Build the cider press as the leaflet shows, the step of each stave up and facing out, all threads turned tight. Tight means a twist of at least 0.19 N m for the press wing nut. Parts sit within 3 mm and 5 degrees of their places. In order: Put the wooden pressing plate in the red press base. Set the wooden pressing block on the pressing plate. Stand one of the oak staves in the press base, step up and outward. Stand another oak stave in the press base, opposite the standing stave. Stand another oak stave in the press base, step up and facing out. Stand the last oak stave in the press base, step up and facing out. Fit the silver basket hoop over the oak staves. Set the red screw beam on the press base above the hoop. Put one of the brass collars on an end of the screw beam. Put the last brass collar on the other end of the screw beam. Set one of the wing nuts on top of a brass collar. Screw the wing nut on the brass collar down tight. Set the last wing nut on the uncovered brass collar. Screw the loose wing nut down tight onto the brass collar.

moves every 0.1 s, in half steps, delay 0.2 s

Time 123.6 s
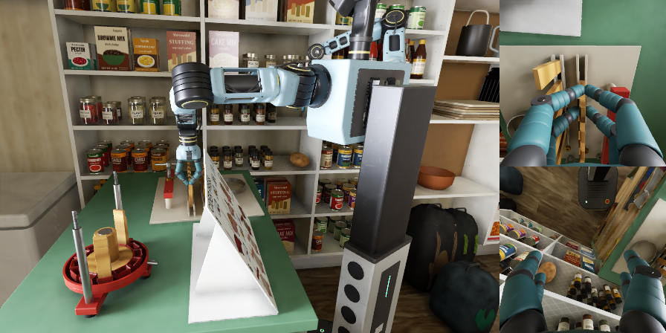C518 R565536577500600500420500440112t519434631i519566631m481566631r481434631e637455567 L448595497500600500402500479000t518509629i519495628m481489631r481510631e467510429

L497398468500540500500t500487494i500518490m500523488r500477487
L492410445498544501500t500479487i500530478m500535476r500465475
L488430421498548501500t500482489i500526480
L484450405500548500500t500489494i500517489m500527484r500473484
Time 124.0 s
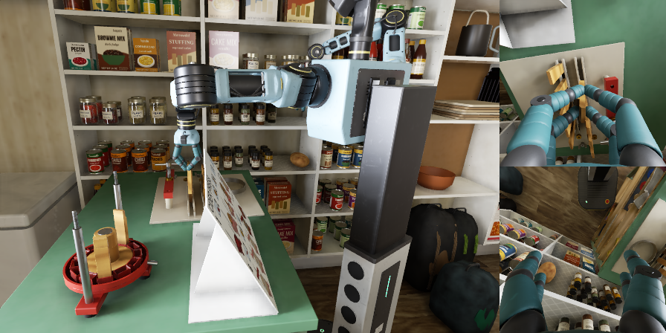C518 R565536577500600500420500440112t519434631i519566631m481566631r481434631e637455567 L447579494500600501400500496000t518507628i519496627m481490630r481509630e470510423

L481466394499548498500t500496498i500508495m500518491r500481491
L479476388497548499500t500502501i500499500m500509496r500490496
L479480388498548501500t500507502i500492503m500502499r500497499
L479482388498550501500t500506502
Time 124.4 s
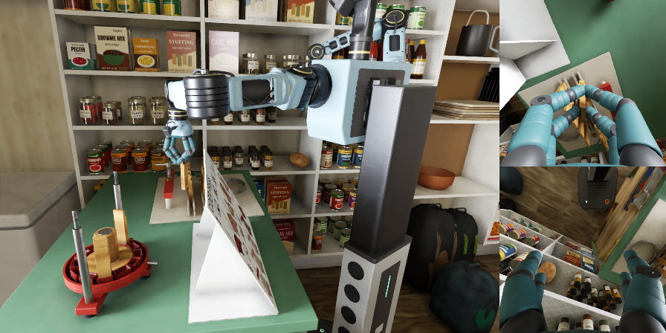C518 R565536577500600500420500440112t519434631i519566631m481566631r481434631e637455567 L444571479500600501403500524000t518508628i519496627m481490630r481509630e478514412

L479482388498550501500t500499499i500502499m500510496r500490495
L479480388498548501500t500485493i500520488m500526486r500474485
L478480386498548501500t500475486i500533475m500538473r500463472
L478480386498548501500m500538471r500462470e549512469
